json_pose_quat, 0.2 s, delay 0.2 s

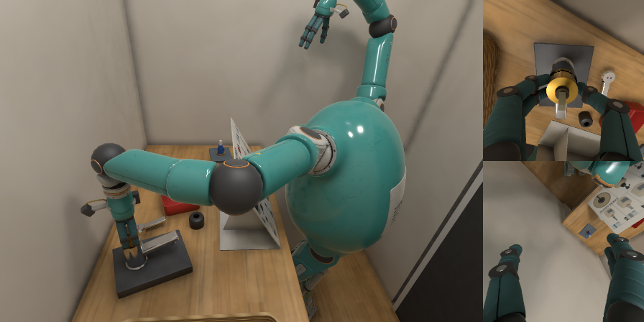R 249 -187 536, 20 0 -98, 0 100 0, 126, tips 0 -75 146, 12 74 147, -12 74 147. L 285 625 140, 0 0 -100, 91 -42 0, 36, tips 0 27 145, 12 -26 146, -12 -27 146. Base. Camera -230 832 703, 51 -66 -55, -77 -64 5
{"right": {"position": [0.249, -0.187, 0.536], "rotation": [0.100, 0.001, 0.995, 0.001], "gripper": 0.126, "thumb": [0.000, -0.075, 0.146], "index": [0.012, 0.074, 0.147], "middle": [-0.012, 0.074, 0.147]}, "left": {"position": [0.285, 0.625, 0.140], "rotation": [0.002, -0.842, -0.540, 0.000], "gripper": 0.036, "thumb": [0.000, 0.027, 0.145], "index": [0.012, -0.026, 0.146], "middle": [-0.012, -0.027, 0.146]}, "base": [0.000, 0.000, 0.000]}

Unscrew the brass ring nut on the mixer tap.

{"left": {"position": [0.285, 0.626, 0.140], "rotation": [-0.002, -0.519, -0.855, 0.001], "gripper": 0.021, "thumb": [0.000, 0.011, 0.140], "index": [0.012, -0.013, 0.143], "middle": [-0.012, -0.014, 0.143]}}
